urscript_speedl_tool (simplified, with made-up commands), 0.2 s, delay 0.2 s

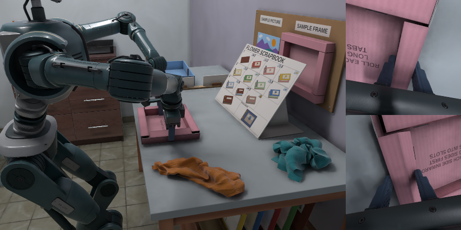R -20 466 893, -5 96 29, -15 -30 94, 42. L -65 489 1141, 2 100 0, -16 1 99, 30. Base. Camera 503, -1 41 91, 100 2 0

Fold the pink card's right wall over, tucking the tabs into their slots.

right: speedl(in_tool([0.000, 0.000, 0.000, 0.00, 0.00, 0.00]), a=5)
right: rq_move(157)
left: speedl(in_tool([0.000, 0.000, 0.000, 0.00, 0.00, 0.00]), a=5)
left: rq_move(194)
set_base([0.000, 0.000, 0.00])
